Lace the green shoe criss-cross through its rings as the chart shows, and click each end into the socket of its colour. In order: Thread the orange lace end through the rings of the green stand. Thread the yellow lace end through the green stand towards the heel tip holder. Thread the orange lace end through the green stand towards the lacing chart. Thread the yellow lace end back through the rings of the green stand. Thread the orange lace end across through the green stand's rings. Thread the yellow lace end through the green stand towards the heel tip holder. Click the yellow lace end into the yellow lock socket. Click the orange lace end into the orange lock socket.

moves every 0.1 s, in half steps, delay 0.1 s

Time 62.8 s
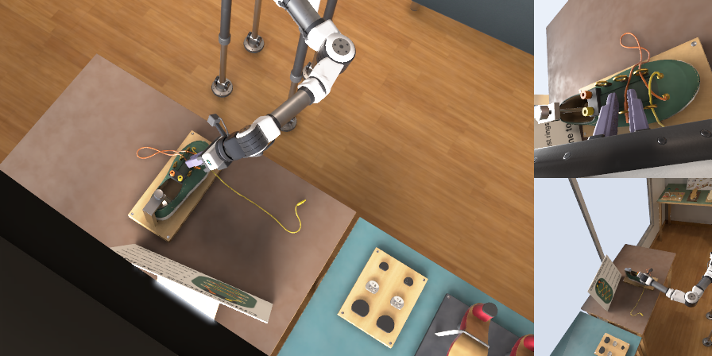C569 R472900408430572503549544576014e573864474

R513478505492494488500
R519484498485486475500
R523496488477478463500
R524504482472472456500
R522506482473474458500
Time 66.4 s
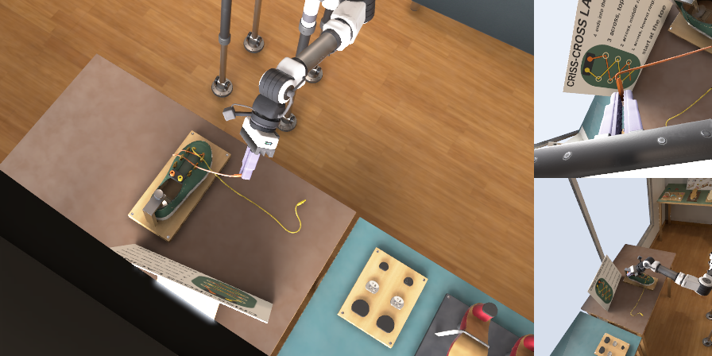C569 R509841374473567431463559572005e577821485

R531412463492470519500e482492486
R521434474493478513500e483500482
R515460485497484507500e488504488
R508482491497492504500e493498495
hold
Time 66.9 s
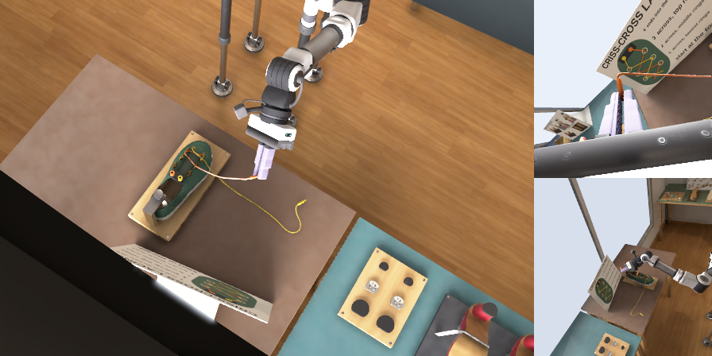C569 R516823366481560422441556558005e574820482

hold
hold
R496518499504496503500
R492542500507490505500
R485576501511482506500
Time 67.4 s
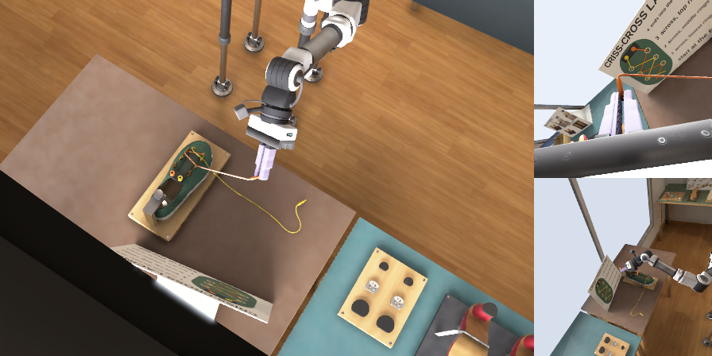C569 R515825366482561423439555557005e573821482

R479602502515476509500
R473618503518474512500
R471626503520472512500
R471630501522470512500
R471630503522470512500
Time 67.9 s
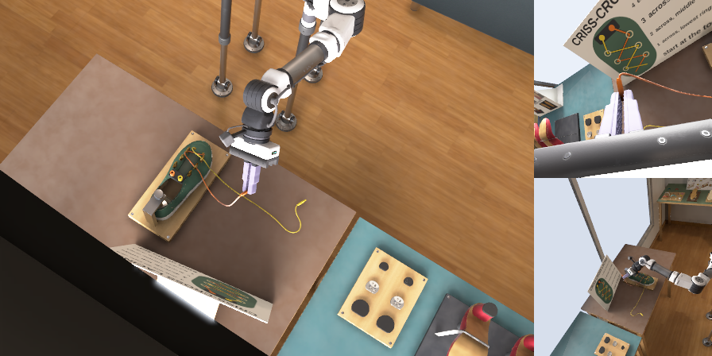C569 R510852367492570429423541549005e571826477

R471628503520470512500
R471626501520470512500
R474622497520470512500
R479614492520470512500
R497598485520472512500
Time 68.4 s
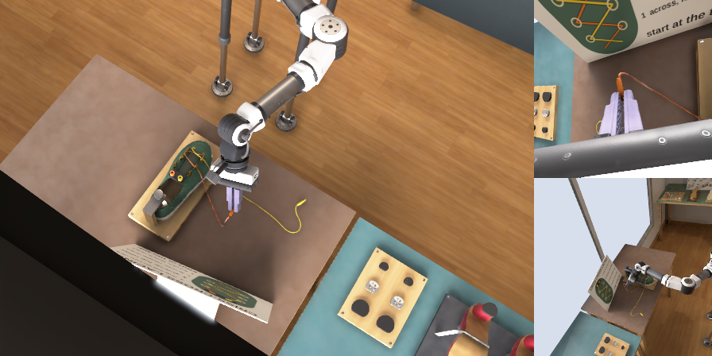C569 R501890367503584446407522529005e559841465

R516584479518472514500
R538574485518470514500
R549568497520470512500
R544564515518472512500
R534560527518474512500
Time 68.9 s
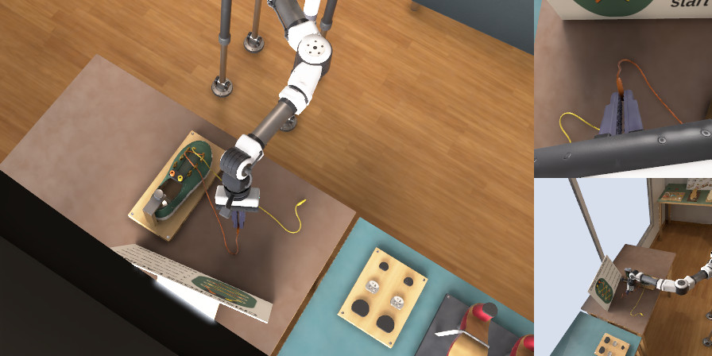C569 R509912364505593464400507505005e555852462

R518552534517476509500
R502544533513480507500
R495532526509486506500
R497518516507492505513
R499508506504496503500
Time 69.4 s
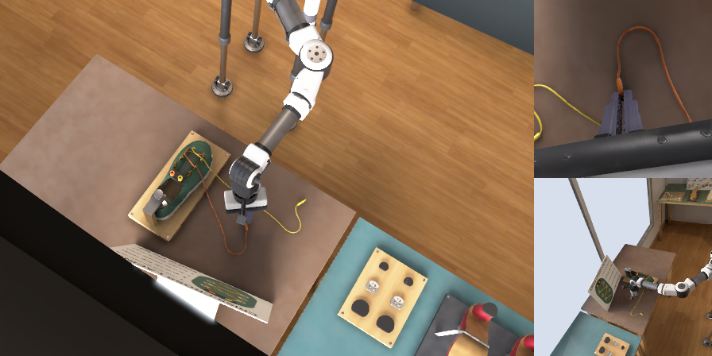C569 R511923371504597476401501487005e556857463

hold
R500500500
hold
hold
hold
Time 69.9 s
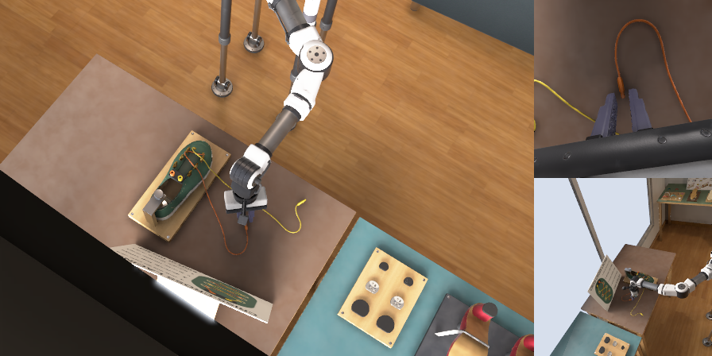C569 R511924372503597477401500486018e557858463

R500490500
R502478500500500500512
R518468503494500499500
R537464507484500497500
R567468513473502495500
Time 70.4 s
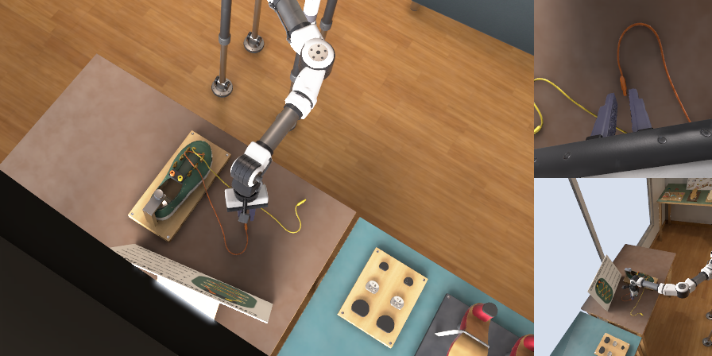C569 R514919373504596474401500485018e562854466

R590478517462504495500
R604488520458504494500
R604490520458504494500
R596496520460504494500
R584504518466504496500e562540581
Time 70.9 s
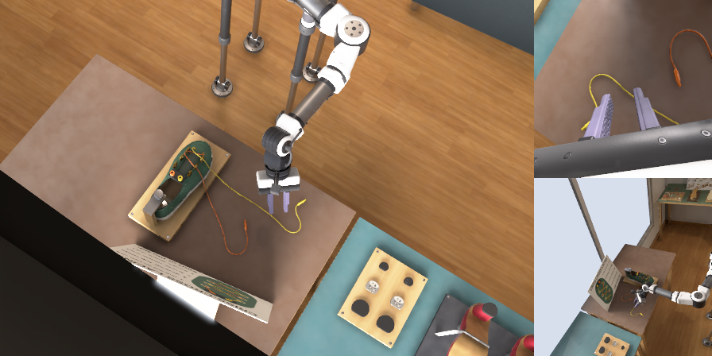C569 R536914377507583444401500488030e584854484

R557520513476502497500e538548558
R531532506486500497500e518538534
R512530502494500499500e506522513
R504522501
hold
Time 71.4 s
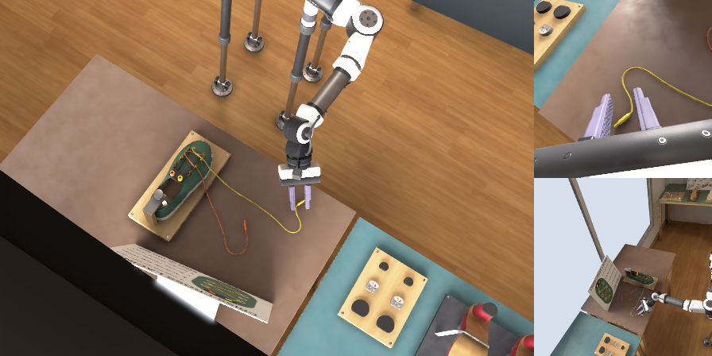C569 R549918379508569428401500489030e593863498

hold
R500500500
hold
hold
hold
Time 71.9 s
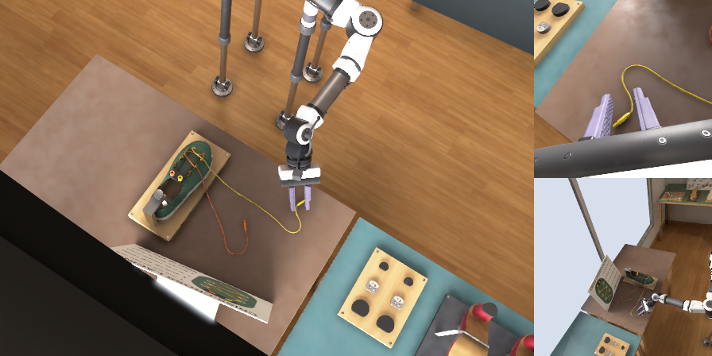C569 R550920380508569428401500489030e593864498

hold
hold
hold
hold
R500500500500508500500
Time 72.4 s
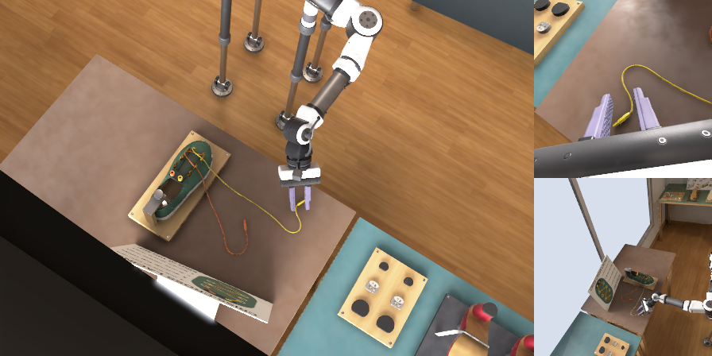C569 R550920380508569428401500489030e593864498

R500500502500520500500
R501500504502536500500
R498500508502550498500
R498498508502552498500
R501498506502548500500
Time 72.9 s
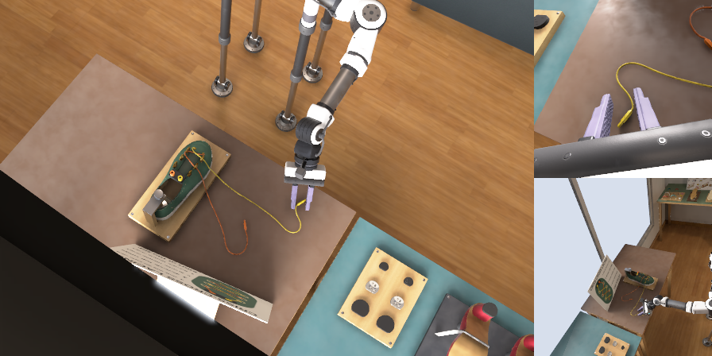C569 R549920381487570430402501520030e596856502

R501498504500546500500
R501500506500548498500e502546509
R498502508502550498500e497580506
R496504511502552500500e489576494
R494502511502554500500
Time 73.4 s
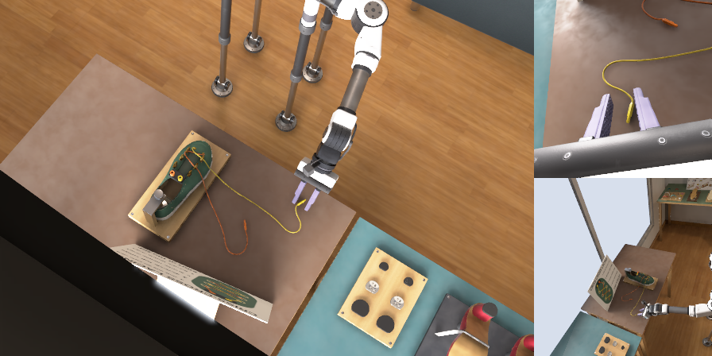C569 R549920382460571442418501557030e596863503

R496500509502548500500
R497500506500534500500
R500500502500518498500
R500502502500508498500
R500500500
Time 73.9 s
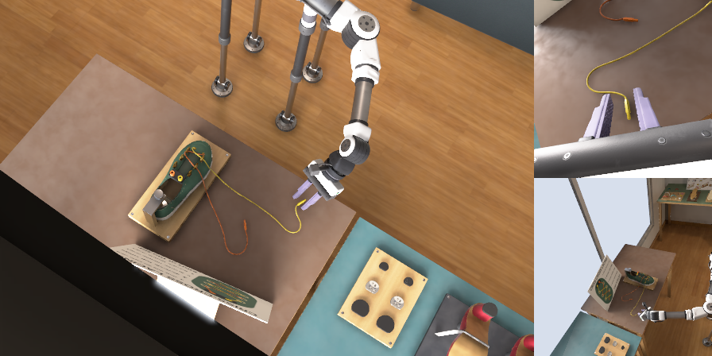C569 R549920384442571461444500583030e592871498

hold
hold
R500502500500500500486
R498506500
R496510499
R496512499
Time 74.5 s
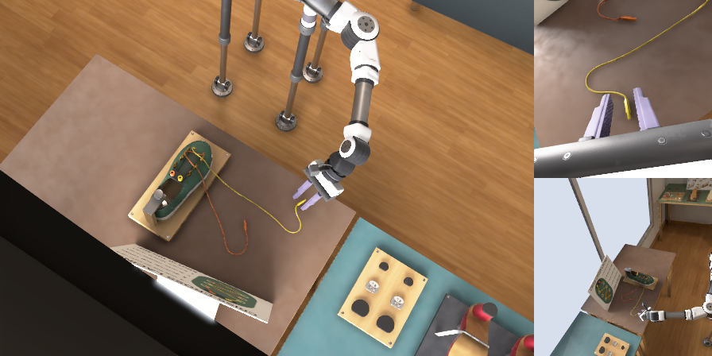C569 R548921384442571461444500583030e592872497

R496510499
R498508498
R500508498
R500508498
R498508500
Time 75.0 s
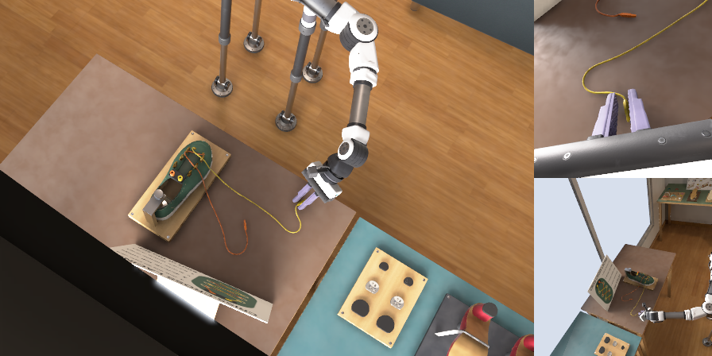C569 R548923384442571461444500583016e591873497

R498508500
R500508500
R500508498
R500500500
hold
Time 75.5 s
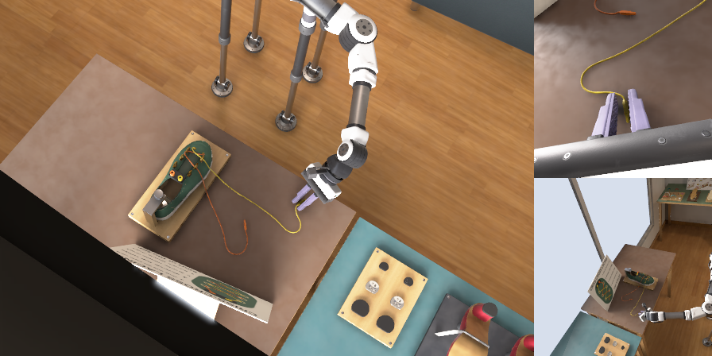C569 R547924384442571461444500583016e591873497

hold
hold
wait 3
R500500500500500500484
hold
hold
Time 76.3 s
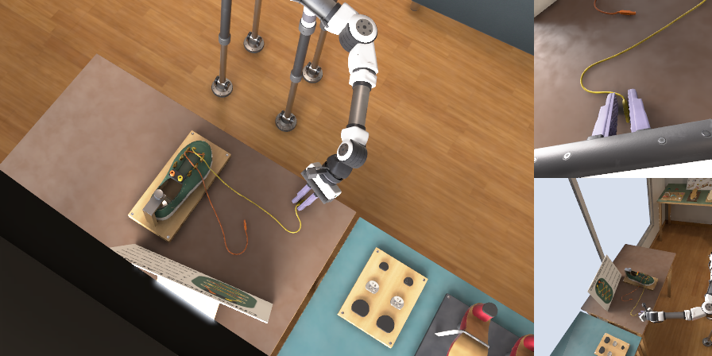C569 R547924384442571461444500583015e591873497

hold
hold
hold
R500490502
R497480506
R488466510500494502500
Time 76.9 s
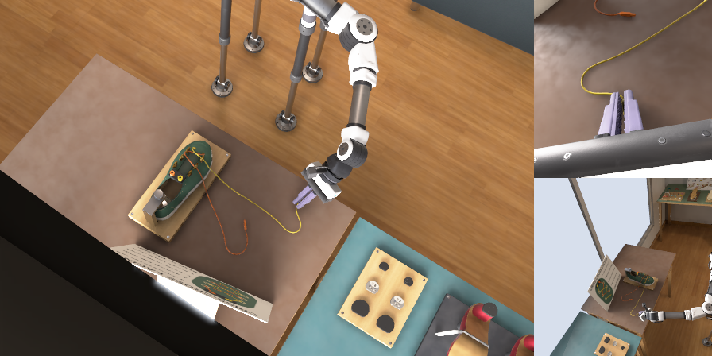C569 R547923384442571461444500583006e591873497

R477458514501484504500
R465458512500468508500
R454464507499454514500
R452470507499454514500
R458476506499458514500e511416508
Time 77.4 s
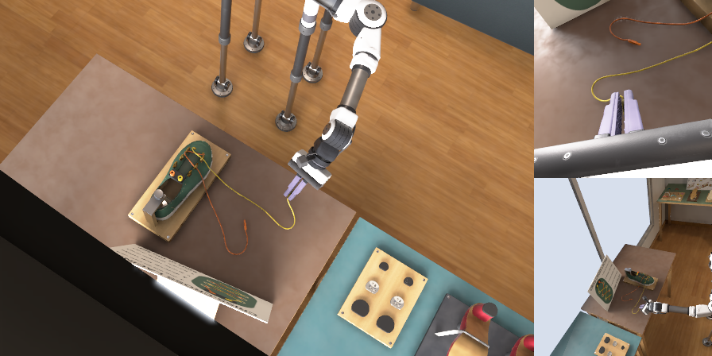C569 R537912387451567444421494562006e597862505

R462480505500458512500e501402496
R466482508500462512500e490400488
R464484509500466512500e488436488
R466486510502468511500e497498495
R464486509502462511500
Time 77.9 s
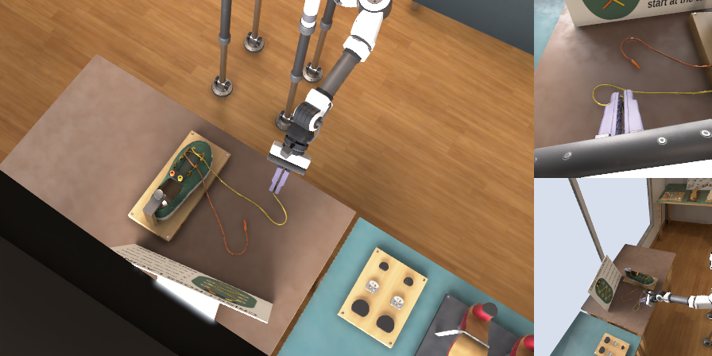C569 R528908389465564431407486534005e596843503

R457482512501450515500
R448476515501440516500
R444474518499436518500e467566449
R443474520499436518500
R443474524499438516500
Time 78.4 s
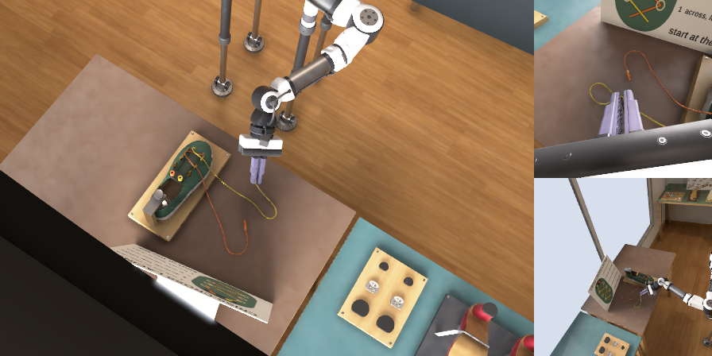C569 R514901394497561421407470480005e590863493

R440476525501438516500
R439478529501436516500e410498405
R439480531501438516500e406462409
R437480531501442516500e400442416
R435484532502452513500e403446431
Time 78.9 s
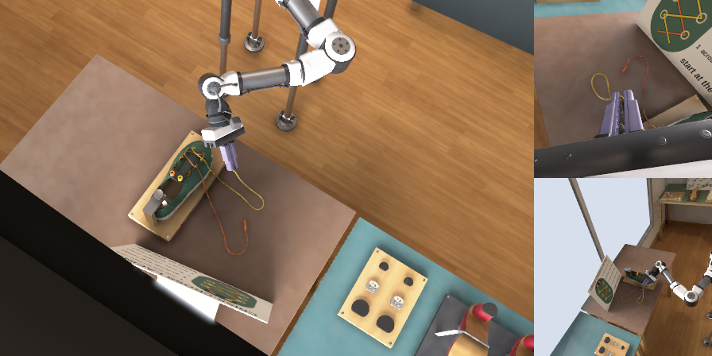C569 R499895402531564430438458434005e567859469

R431492532502468509500e414450447
R432502528501482504500
R435514522
R444518516500498502500
R458520506
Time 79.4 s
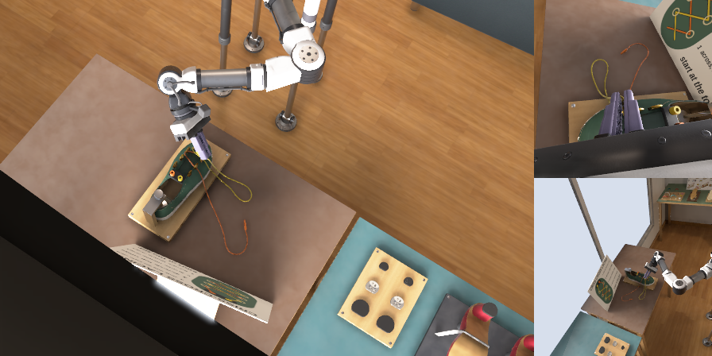C569 R481896409540566436452456424005e548855459

R472518499
R484514497
R493508497
hold
hold
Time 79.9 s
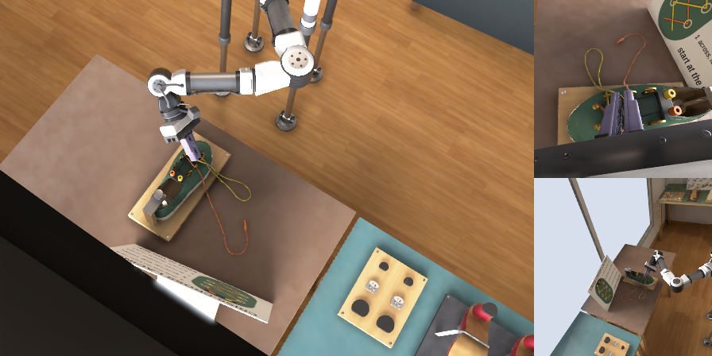C569 R477899408539566436452456424005e544857458

hold
R498502498
R495504495
R493506493
R493504493
R493504493
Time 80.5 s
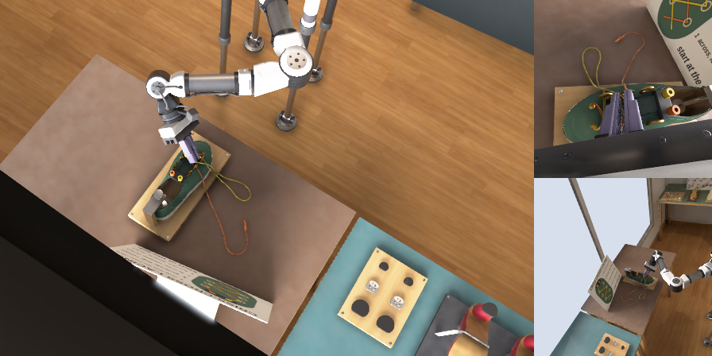C569 R476900407539566436452456424005e543857457

R491502492
R491502494
R492500500
R493500505
R493500505
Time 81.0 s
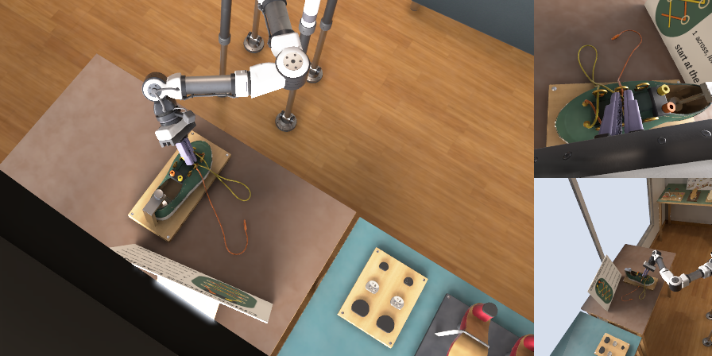C569 R473901407539566436452456424005e540858457

R491500504
R491500506502502502500
R491502506506506509500
R493504505515512519500
R493504503514514521500e539454510
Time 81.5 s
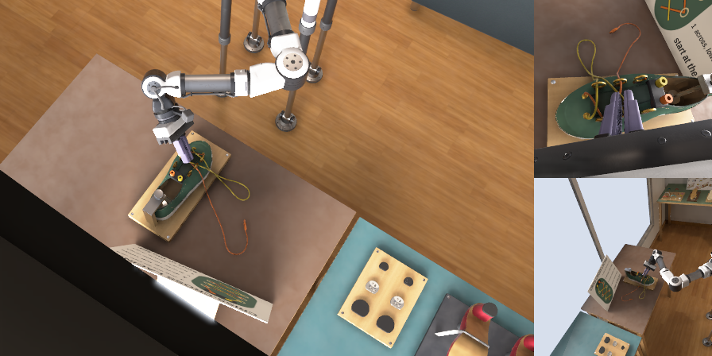C569 R471901408531572438451456424005e543859458

R493500503509510516500
R495498503506504509500
R497502504
hold
hold
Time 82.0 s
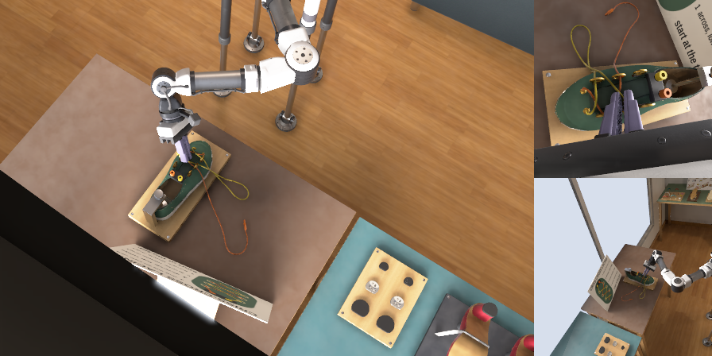C569 R470901409523577441451456424005e546853459

R500500500500500500510
R500500500500500500509
R500500498
hold
R500498500
R501490504
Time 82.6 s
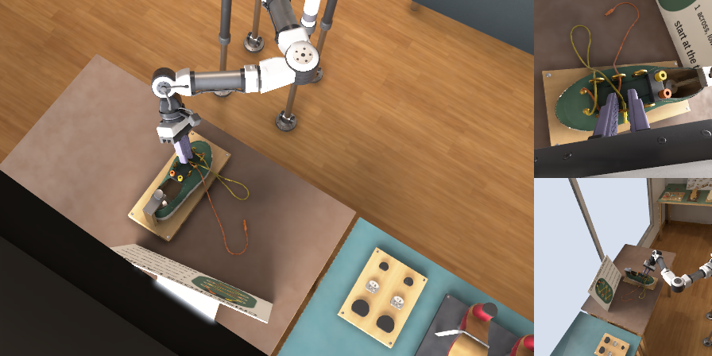C569 R470901408523577441451456424014e547853459

R502482511502502502500
R499480514506506511500
R491484515512512521500
R481496515522520533500
R475504515527522540500
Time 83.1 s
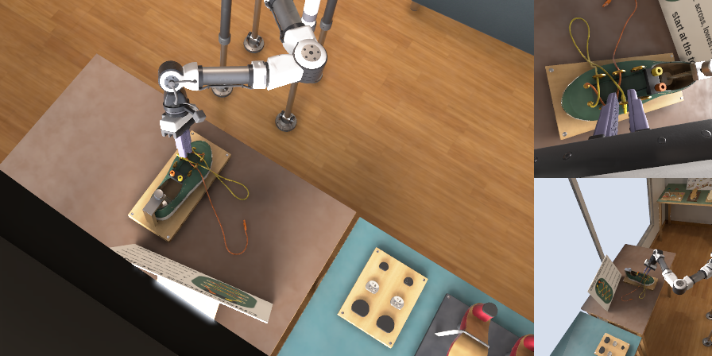C569 R468897412505585447451456425014e554856462

R477506512521520537500
R482504507515514527500
R491502504508508514500
hold
hold
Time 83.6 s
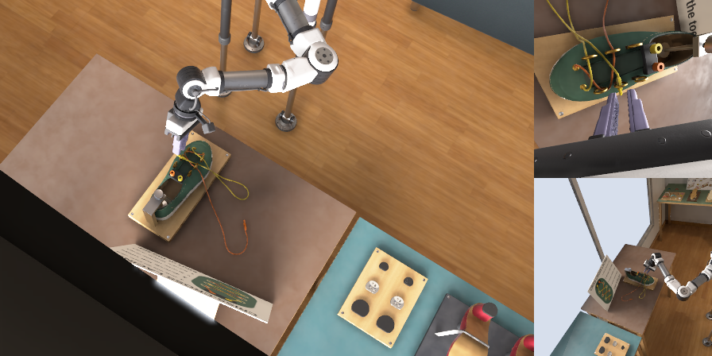C569 R464898414482589459452455425014e560863465

R500502498
R499512496502500500500
R497520493
R497524493
R497522493500498498486
hold
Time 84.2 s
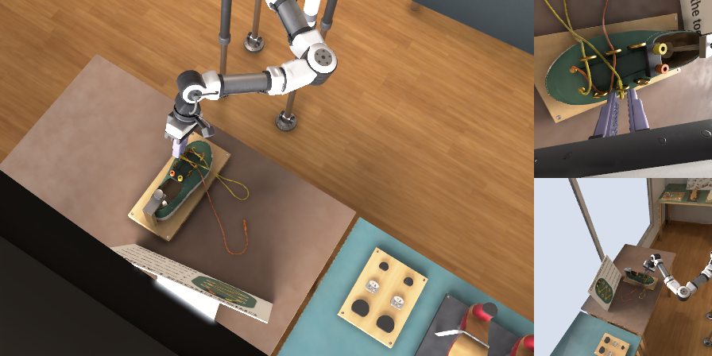C569 R464901413482590460452456424014e559865465

R498504500500500500500
hold
hold
hold
hold
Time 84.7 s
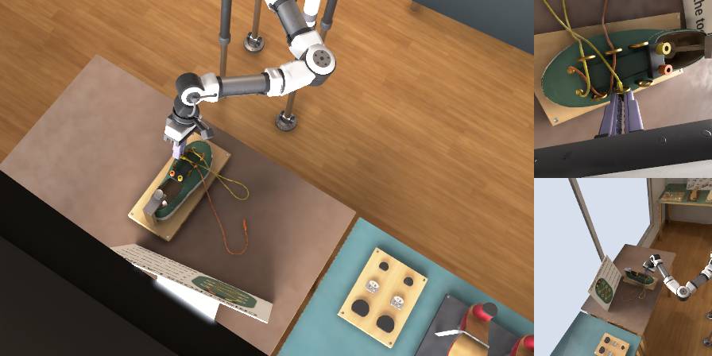C569 R464903412483590459452456424005e558866465

R495500503
R488498508
R474494517500502500500
R463484523496504499500
R454460528490510498500
R447436535486518497500
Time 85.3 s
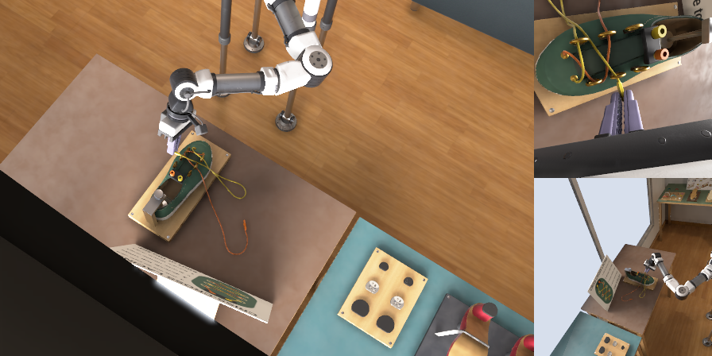C569 R457900416482589458450455426005e554863462

R442414538482524497500
R438404537478528496500
R440402537478528496500
R442402536478528496500
R442402536478528496500
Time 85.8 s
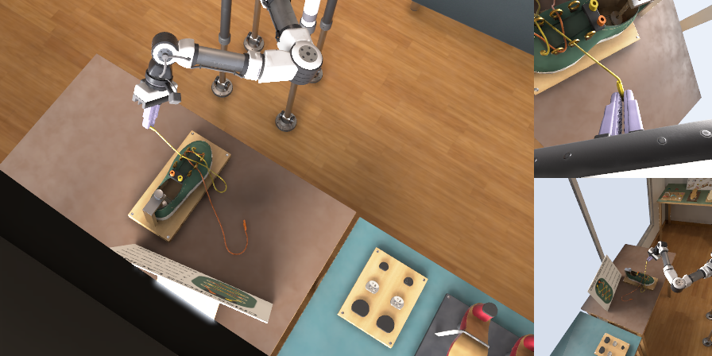C569 R442876426474581447433446449005e544848458

R440400537478528496500
R440400537476528495500
R440400535476530495500
R442400536476530495500
R443400534478528496500
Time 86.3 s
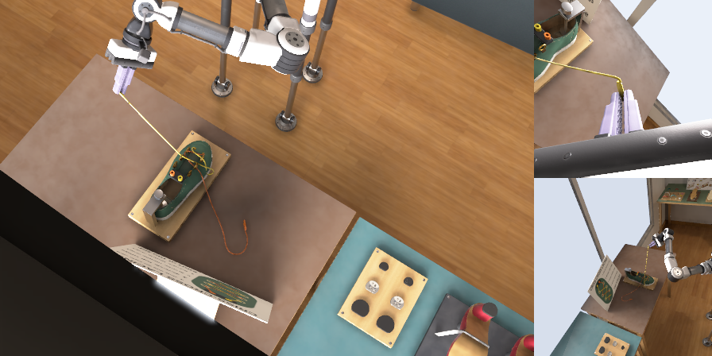C569 R426849436462570440421442482005e533832457

R445406532478526496500
R450416529480524496500
R463438521486518499500
R479460512490512500500
R491480504
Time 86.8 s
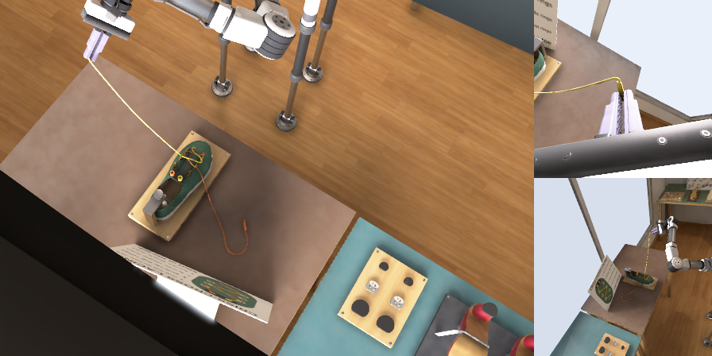C569 R414828443452562438418443507005e525822459

R496494501
hold
R500500500
hold
R502510500500504498500
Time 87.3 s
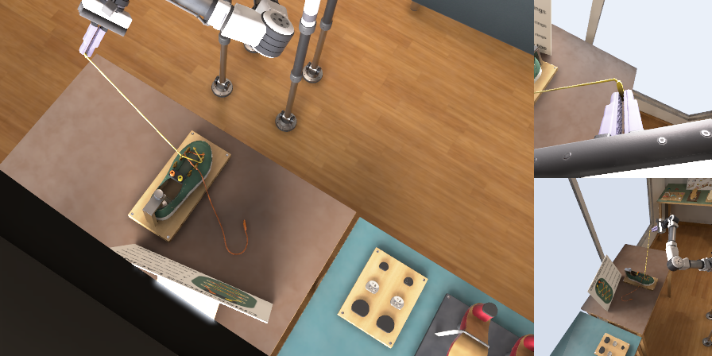C569 R413826444450560437418443511005e524821459

R504528503501508494500
R507562503500516488500
R513600507499526482500
R517624505500534478500
R519632506501536476500
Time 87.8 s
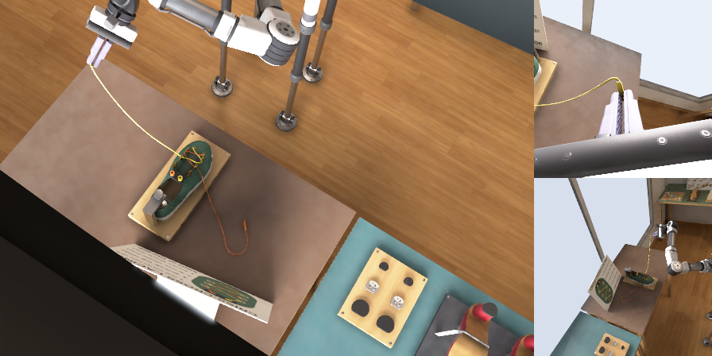C569 R415846445448567447415454527005e531832457

R521634508501536476500
R521636506501538474500
R520636504501538474500
R520632504503536474500
R517628505501536474500
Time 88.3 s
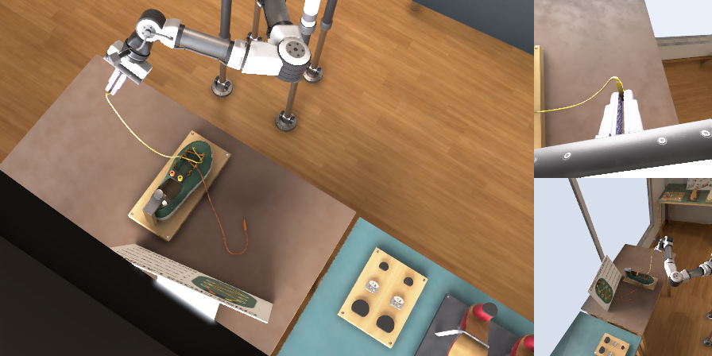C569 R421883447450579466421474556005e539849456

R513622509501536476500
R505610517501538474500
R496594532501542472500
R498578540500544469500
R510570543500542469500
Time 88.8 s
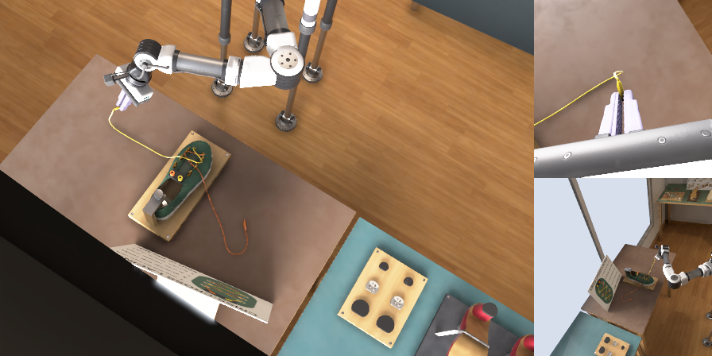C569 R421909453460590482441489580005e537855456

R522560535501540472500
R531552520501536476500
R531540508501528482500
R524524505500516488500
R514512503499508494513
